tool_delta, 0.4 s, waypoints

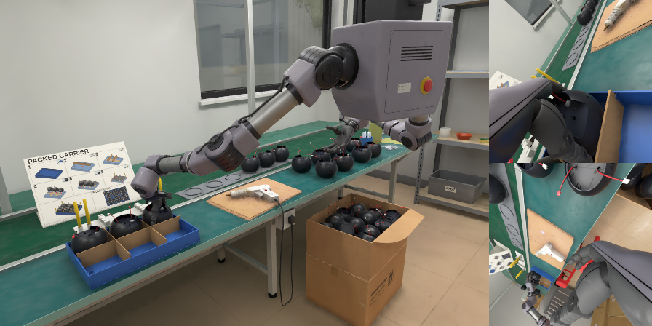R 371 357 1498, -85 -18 -49, -16 98 -8, 88, tips 15 -5 124, 25 98 125, 5 98 126, -15 98 122, -38 95 107. L -357 541 1123, -16 98 11, -3 11 -99, 96, tips 16 12 123, 26 -110 122, 5 -111 122, -16 -106 121, -40 -103 103. Base. Camera 605, -1 29 96, 100 4 0

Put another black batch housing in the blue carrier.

R500500501500500500501t500500500i500500500m500500500r500500500l500501499 L501501507500500500496t500474502i498529506m499510502r500500500l500500500 B500500500
